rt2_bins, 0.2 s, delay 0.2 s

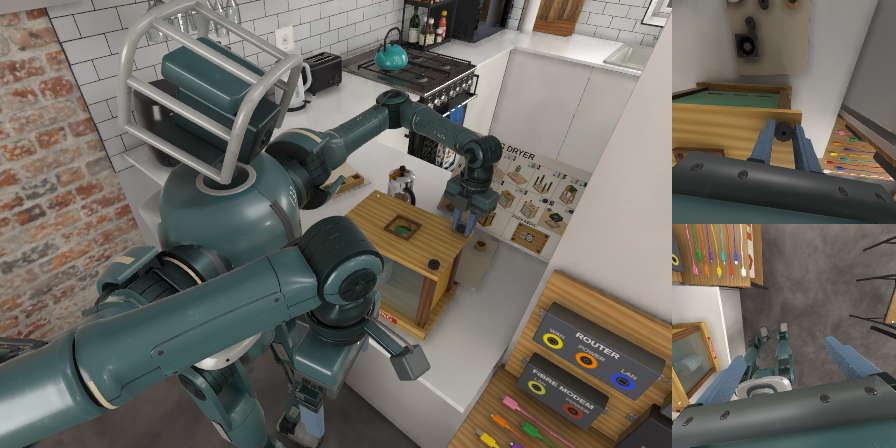R 357 -207 439, 0 0 -100, 0 -100 0, 110. L 397 372 255, 0 -1 -100, 94 -33 0, 25. Base. Camera 470 -428 899, -36 67 -65, 89 46 0

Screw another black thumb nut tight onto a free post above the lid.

0 128 128 128 128 128 128 0 128 128 128 128 127 46 215 128 128 128
